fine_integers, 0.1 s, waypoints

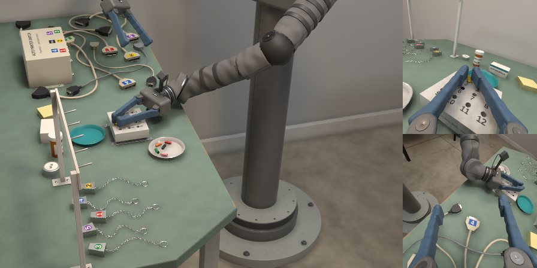R 453 -241 147, 14 77 -62, 92 13 38, 124. L 723 -66 59, 99 -14 -3, -14 -99 4, 7. Camera 1866 1102 1128, -66 -50 -57, -62 79 3
45327,-24092,14728,-14912,-20537,-11051,12400,72257,-6632,5930,21635,-1093,20941,726

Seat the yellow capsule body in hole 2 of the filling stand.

45331,-24090,14735,-14919,-20529,-11053,12400,71905,-6603,5921,21697,-1058,20879,863
